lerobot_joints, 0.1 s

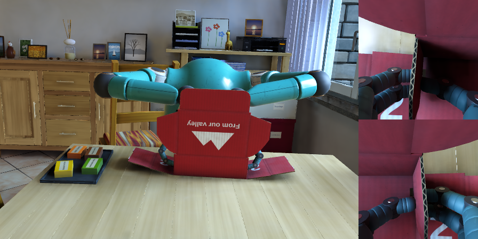R joints 115 57 -76 110 -111 92 -13, 563 -122 15, 37 -15 -92, 1 -99 16, 0, tips 0 -10 128, 12 6 129, -12 5 131. L joints 124 56 -87 109 -107 84 -10, 569 111 16, 38 14 -91, 0 -99 -16, 0, tips 0 10 128, 12 -6 129, -12 -6 131. Torso joints 309. Base. Camera 1584 -83 422, -97 -2 -24, -3 100 3
{"right_j1.pos": 115.1, "right_j2.pos": 56.8, "right_j3.pos": -75.7, "right_j4.pos": 110.4, "right_j5.pos": -111.0, "right_j6.pos": 91.6, "right_j7.pos": -12.5, "right_grip.pos": 0, "right_thumb_x.pos": 0.0, "right_thumb_y.pos": -10.4, "right_thumb_z.pos": 128.4, "right_index_x.pos": 11.5, "right_index_y.pos": 6.0, "right_index_z.pos": 128.6, "right_middle_x.pos": -11.5, "right_middle_y.pos": 4.9, "right_middle_z.pos": 131.2, "left_j1.pos": 123.9, "left_j2.pos": 55.9, "left_j3.pos": -86.8, "left_j4.pos": 108.6, "left_j5.pos": -107.3, "left_j6.pos": 84.4, "left_j7.pos": -9.6, "left_grip.pos": 0, "left_thumb_x.pos": 0.0, "left_thumb_y.pos": 10.2, "left_thumb_z.pos": 128.1, "left_index_x.pos": 11.5, "left_index_y.pos": -6.1, "left_index_z.pos": 128.8, "left_middle_x.pos": -11.5, "left_middle_y.pos": -5.6, "left_middle_z.pos": 130.7, "t1.pos": 309.2, "forward.pos": 0.0, "left.pos": 0.0, "turn_left.pos": 0.0}

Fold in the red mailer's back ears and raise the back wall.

{"right_j1.pos": 114.9, "right_j2.pos": 56.4, "right_j3.pos": -76.2, "right_j4.pos": 109.9, "right_j5.pos": -111.0, "right_j6.pos": 91.6, "right_j7.pos": -12.9, "right_grip.pos": 0, "right_thumb_x.pos": 0.0, "right_thumb_y.pos": -0.7, "right_thumb_z.pos": 122.8, "right_index_x.pos": 11.5, "right_index_y.pos": -1.4, "right_index_z.pos": 126.3, "right_middle_x.pos": -11.5, "right_middle_y.pos": -4.8, "right_middle_z.pos": 125.4, "left_j1.pos": 123.8, "left_j2.pos": 56.0, "left_j3.pos": -86.8, "left_j4.pos": 108.5, "left_j5.pos": -107.0, "left_j6.pos": 84.3, "left_j7.pos": -9.7, "left_grip.pos": 1, "left_thumb_x.pos": 0.0, "left_thumb_y.pos": 11.7, "left_thumb_z.pos": 128.1, "left_index_x.pos": 11.5, "left_index_y.pos": -7.6, "left_index_z.pos": 128.8, "left_middle_x.pos": -11.5, "left_middle_y.pos": -7.2, "left_middle_z.pos": 130.7, "t1.pos": 308.9, "forward.pos": 0.0, "left.pos": 0.0, "turn_left.pos": 0.0}
